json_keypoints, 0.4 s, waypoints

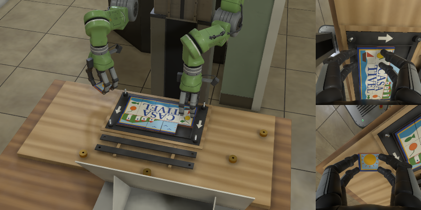R 369 -181 77, 0 -1 -100, 51 86 0, 45, tips 18 -30 146, 18 31 146, -18 30 146, -18 -31 146. L 366 141 50, 8 1 -100, 100 4 8, 55, tips 19 36 146, 18 -36 147, -18 -36 147, -18 35 146. Base. Camera 1417 334 1004, -72 -21 -66, -29 96 1
{"right": {"points": [368.7, -180.2, 197.1, 352.8, -209.0, 77.3, 385.6, -153.2, 77.0], "thumb": [18.5, -29.8, 146.1], "index": [18.4, 30.9, 146.1], "middle": [-18.4, 30.2, 146.2], "ring": [-18.4, -30.5, 146.0]}, "left": {"points": [356.2, 139.8, 169.7, 403.6, 142.1, 53.2, 328.5, 139.2, 47.0], "thumb": [18.5, 35.6, 146.0], "index": [18.4, -35.8, 146.9], "middle": [-18.4, -35.7, 146.8], "ring": [-18.4, 35.1, 145.9]}, "base": [0.0, 0.0, 0.000]}

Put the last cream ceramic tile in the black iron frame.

{"right": {"points": [406.1, -75.1, 211.0, 409.3, -100.2, 91.0, 402.5, -50.9, 90.9], "thumb": [18.5, -17.7, 143.1], "index": [18.4, 13.8, 142.0], "middle": [-18.4, 13.1, 142.1], "ring": [-18.4, -13.3, 141.8]}, "left": {"points": [369.5, 151.0, 200.9, 408.9, 152.8, 81.5, 333.8, 150.1, 80.3], "thumb": [18.5, 35.3, 146.1], "index": [18.4, -35.7, 146.9], "middle": [-18.4, -35.5, 146.9], "ring": [-18.4, 36.1, 146.9]}}
